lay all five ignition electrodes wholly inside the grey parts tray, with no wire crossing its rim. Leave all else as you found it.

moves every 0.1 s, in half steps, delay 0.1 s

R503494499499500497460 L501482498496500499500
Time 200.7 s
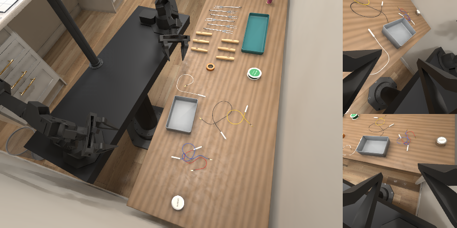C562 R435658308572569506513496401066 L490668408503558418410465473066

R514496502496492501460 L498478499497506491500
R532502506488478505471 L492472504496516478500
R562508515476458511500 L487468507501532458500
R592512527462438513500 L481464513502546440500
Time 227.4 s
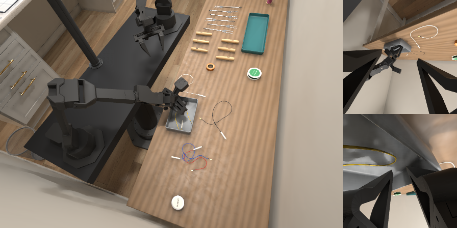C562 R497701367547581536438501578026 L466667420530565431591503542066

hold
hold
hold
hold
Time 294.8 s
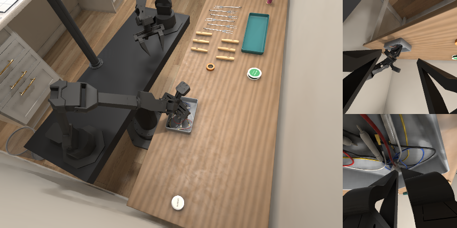C562 R498700363542580543430499571006 L466666420530565430591503542066

hold
hold
hold
hold
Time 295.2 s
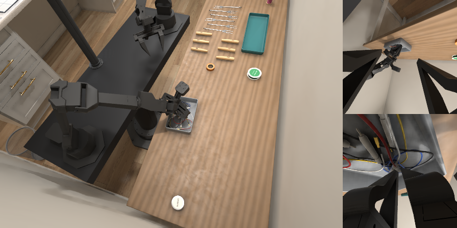C562 R497701364541580543428499570006 L466666420530565430591503542066

hold
hold
R500496500500500500520
hold
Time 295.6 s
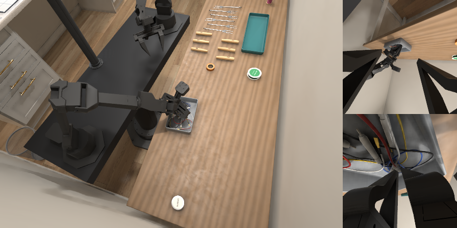C562 R497701364541580543428499570007 L466666420530565430591503542066

hold
hold
R504486501501500498500
R512464502502500494500
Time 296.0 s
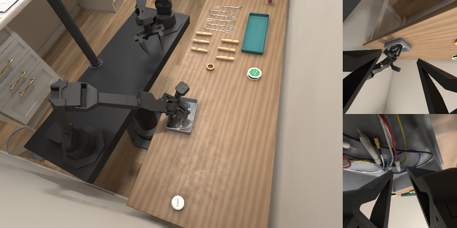C562 R497701364541580543428499570026 L466666420530565430591503542066

R519436500503502490500
R525404495504502487500
R524376491
R517356485
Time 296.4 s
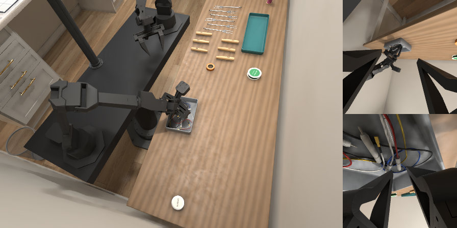C562 R498699363540581543429498570026 L466666420530565430591503542066

R499356477504502487500
R470372463506502489500
R441388448507504492500
R411404430511508493500
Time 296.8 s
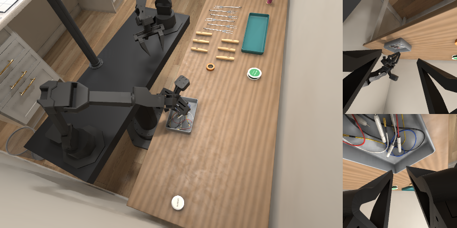C562 R496684360542579544429498571026 L466666420530565430591503542066

R394412418511512491500
R385418407514516488500
R380426401514520483500
R376432400513526479500
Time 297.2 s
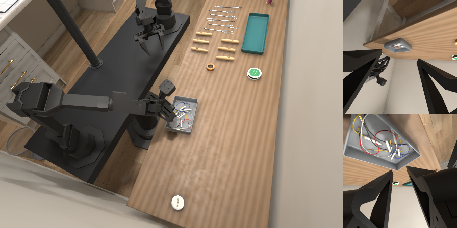C562 R480675347546576546433496574026 L466666420530565430591503542066

R378438407512528474500
R387444418509530471500
R406454431506526473500
R432464449505522478500
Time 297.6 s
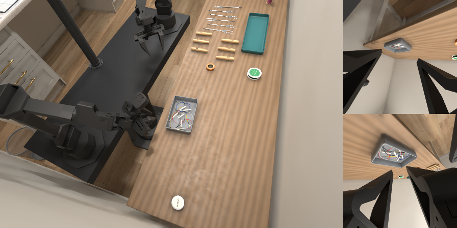C562 R462668333559568543443498582026 L466666420530565430591503542066

R458474468503516484500
R478480485
hold
hold
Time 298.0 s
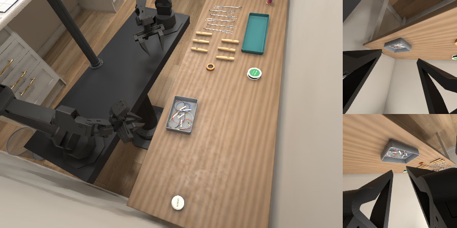C562 R455666328566564539450499586026 L466666420530565430591503541066

hold
hold
hold
hold
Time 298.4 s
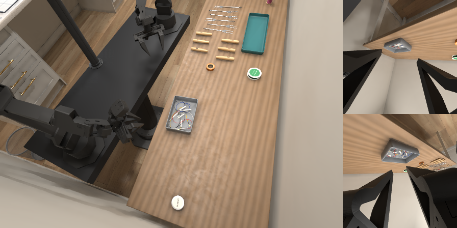C562 R455666328566564539450499587026 L466666420530565430591503541066

hold
hold
hold
hold
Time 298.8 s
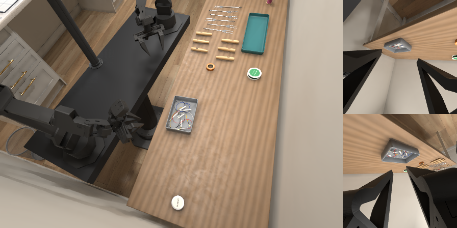C562 R455666328566564539450499587026 L466666420530565430591503541066

done
